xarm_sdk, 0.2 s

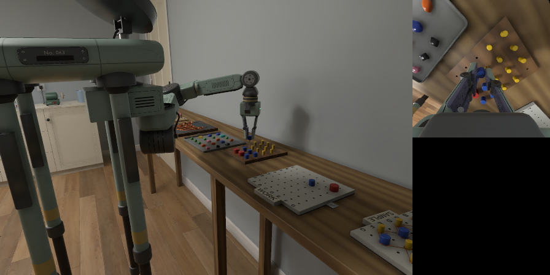R 665 73 78, 0 1 -100, 70 -72 -1, 16. Base. Camera 6 -788 383, 44 86 -28, 88 -46 -4
arm.set_servo_cartesian([664.7, 72.9, 78.0, -179.6, -0.1, 44.1])
arm.set_gripper_position(113)
base.move(0.0, 0.0, 0.0)

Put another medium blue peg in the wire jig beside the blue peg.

arm.set_servo_cartesian([658.0, 33.8, 87.3, -179.6, -0.1, 44.0])
arm.set_gripper_position(3)
base.move(-0.1, -0.2, 0.0)
